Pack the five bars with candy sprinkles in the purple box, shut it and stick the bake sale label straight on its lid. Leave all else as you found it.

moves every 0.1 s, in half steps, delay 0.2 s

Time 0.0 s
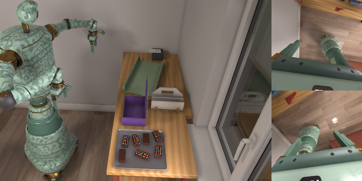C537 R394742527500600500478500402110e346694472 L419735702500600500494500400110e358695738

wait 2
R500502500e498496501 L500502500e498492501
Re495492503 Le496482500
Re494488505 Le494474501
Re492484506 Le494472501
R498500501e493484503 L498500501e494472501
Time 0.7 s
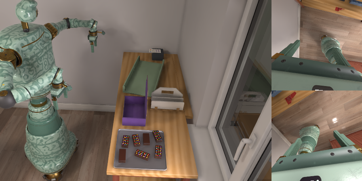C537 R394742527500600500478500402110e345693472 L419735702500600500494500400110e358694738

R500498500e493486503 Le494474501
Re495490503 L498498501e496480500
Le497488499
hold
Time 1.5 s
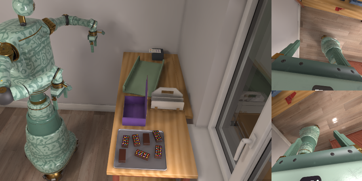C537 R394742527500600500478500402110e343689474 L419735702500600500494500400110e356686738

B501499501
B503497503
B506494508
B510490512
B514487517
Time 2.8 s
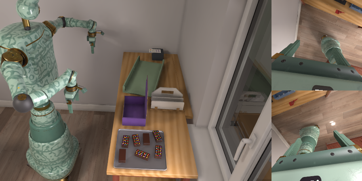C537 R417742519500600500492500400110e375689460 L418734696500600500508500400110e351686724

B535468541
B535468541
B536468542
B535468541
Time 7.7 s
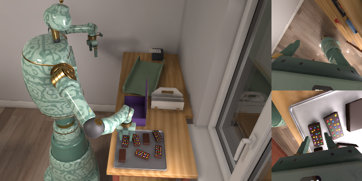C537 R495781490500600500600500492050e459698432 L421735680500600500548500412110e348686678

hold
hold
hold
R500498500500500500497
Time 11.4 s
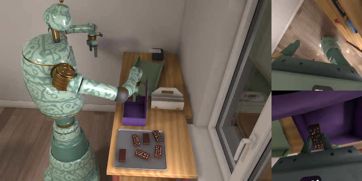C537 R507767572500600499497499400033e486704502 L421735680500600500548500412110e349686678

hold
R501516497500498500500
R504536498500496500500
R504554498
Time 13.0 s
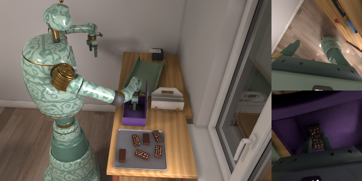C537 R508785571500600500499500400034e481713506 L421735680500600500548500412110e348686678

hold
R500494500
R500474500
R500448500
R498420496
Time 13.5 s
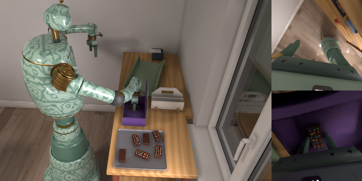C537 R508785571500600500499500400050e481713506 L421735680500600500548500412110e348686678

R499406485
R499422452498504501500
R498452417498510501500
R496480393499512503500
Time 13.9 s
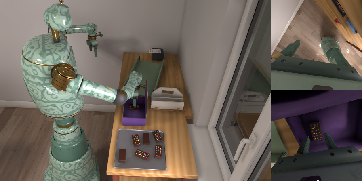C537 R508773571501600500499500400050e485706501 L421735680500600500548500412110e348686678

R496496385501512502500
R495504383500512500500
R495506383498512501500
R496506385498512501500
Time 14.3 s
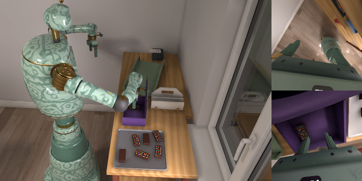C537 R507764551500600500491500400050e486703481 L421735680500600500548500412110e348686678

R497506382498514501500
R497504384498514501500
R498504385499512503500
R503506386501512502500
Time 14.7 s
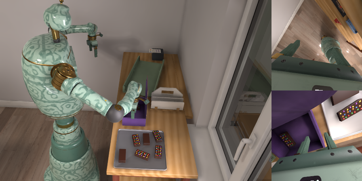C537 R506766526501600500482500402050e480701459 L421735680500600500548500412110e348686678

R509506385500512500500
R517506388500512500500
R524506389498512501500
R535508392498514501500
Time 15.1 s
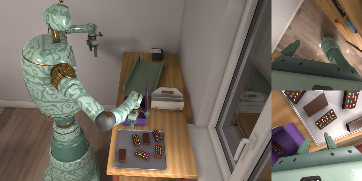C537 R507767502500600500474500404050e470695441 L421735680500600500548500412110e348686678

R541508396500512500500
R546510398499512498500
R546512407499512498500
R531526436
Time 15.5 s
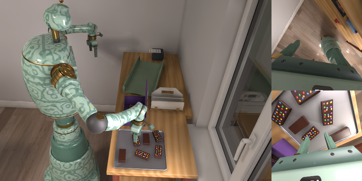C537 R513769480499600500465500406050e463691432 L421735680500600500548500412110e348686678

R516536468500504500500
R506526490
hold
hold
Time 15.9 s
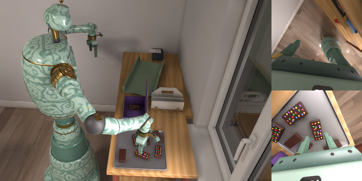C537 R520774465500600500459500409050e462691432 L421735680500600500548500412110e348686678

hold
hold
R501516497
R502534495
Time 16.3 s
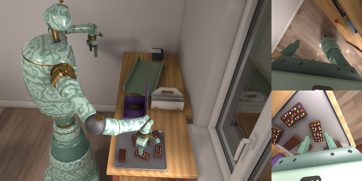C537 R520775465500600500459500409050e462692432 L421735680500600500548500412110e348686678

R501538497499498498500
R502534499
R499530498
R499526498
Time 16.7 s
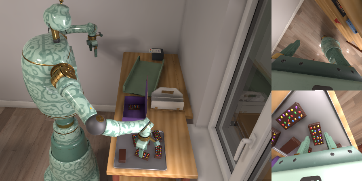C537 R521780464500600500460500408050e462694433 L421735680500600500548500412110e348686678

R500516500
hold
hold
hold
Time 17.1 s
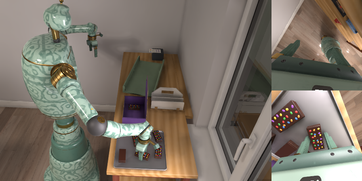C537 R521786464500600499460500408050e463697435 L421735680500600500548500412110e348686678

hold
R497498499500500500497
hold
R500500500500500500497
R500500500
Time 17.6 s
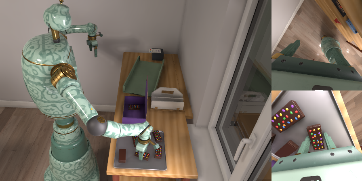C537 R521786464501600499460500408047e463697435 L421735680500600500548500412110e348686678

R500500500500500500497
hold
R500498500500500500497
hold
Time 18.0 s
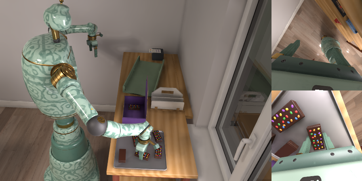C537 R521786464501600499460500408041e463697435 L421735680500600500548500412110e348686678

R500496500
R500476500500500500497
R497454504
R492432515
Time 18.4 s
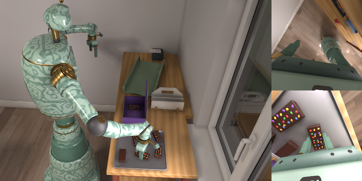C537 R521785464500600499460500408037e463697435 L421735680500600500548500412110e348686678

R487424533500496500500
R477442562501492502497
R468468586501488502496
R462486602501486502500
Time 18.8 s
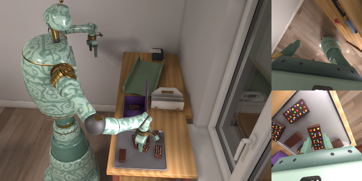C537 R519771469501600499462500408035e462691432 L421735680500600500548500412110e348686678

R463490604500486500500
R465490603500486500500
R470490603500486500500
R475490605501486502500
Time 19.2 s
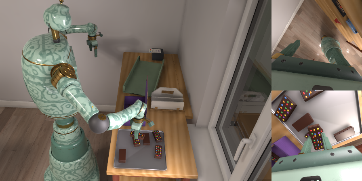C537 R513769487501600499470500405033e465693435 L421735680500600500548500412110e349686678

R479490605501486502500
R487490606500488500500
R491490606500488500500
R496490608501486502500
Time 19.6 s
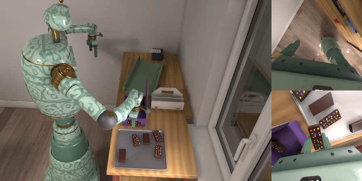C537 R507766512500600499481500402033e473698446 L421735680500600500548500412110e349686678

R500490606502486499500
R503490607502486499500
R503492607500486500500
R503500603500488500500
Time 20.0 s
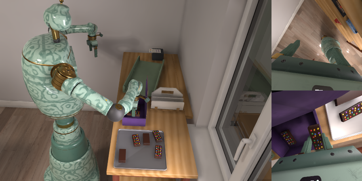C537 R507764535500600500490500401033e482702464 L421735680500600500548500412110e349686678

R502510592502490499500
R503526556502492499500
R500538522
R500530500
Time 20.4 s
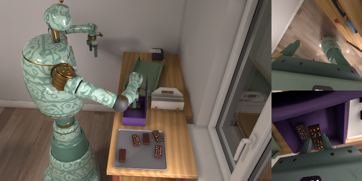C537 R508765555500600500498500400033e486704484 L421735680500600500548500412110e349686678

hold
hold
hold
R498522501
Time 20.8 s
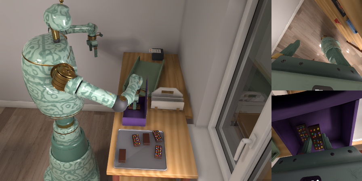C537 R508770556500600500499500400033e485707487 L421735680500600500548500412110e348686678

R498546501500502500500
R500560500
R500558500
R500546500
